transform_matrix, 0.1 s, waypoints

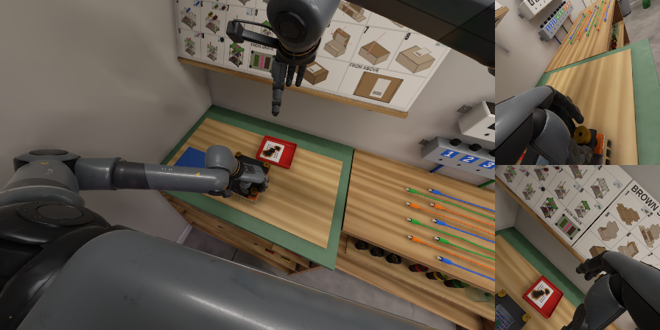R 503 48 454, 0 0 -100, 100 0 0, 96, tips 17 -13 122, 29 106 123, 6 107 125, -18 107 121. L 413 80 107, -2 0 -100, -50 86 1, 36, tips 17 -20 124, 26 -73 125, 6 -73 124, -13 -40 67. Base. Head 16 56. Camera 119 20 712, 54 15 -83, 28 -96 0
right matrix: -0.001 1.000 -0.001 0.503 1.000 0.001 0.001 0.048 0.001 -0.001 -1.000 0.454; gripper: 0.096; thumb: 0.017 -0.013 0.122; index: 0.029 0.106 0.123; middle: 0.006 0.107 0.125; ring: -0.018 0.107 0.121
left matrix: -0.864 -0.503 -0.019 0.413 -0.503 0.864 0.002 0.080 0.016 0.012 -1.000 0.107; gripper: 0.036; thumb: 0.017 -0.020 0.124; index: 0.026 -0.073 0.125; middle: 0.006 -0.073 0.124; ring: -0.013 -0.040 0.067
base: 0.000 0.000 0.000
head: 0.279 0.977

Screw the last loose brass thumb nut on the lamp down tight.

right matrix: 0.000 1.000 0.000 0.504 1.000 0.000 0.000 0.048 0.000 0.000 -1.000 0.454
left matrix: -0.189 -0.982 -0.004 0.413 -0.982 0.189 -0.011 0.079 0.011 0.002 -1.000 0.107; gripper: 0.035; index: 0.026 -0.071 0.125; middle: 0.006 -0.072 0.124
head: 0.292 0.973
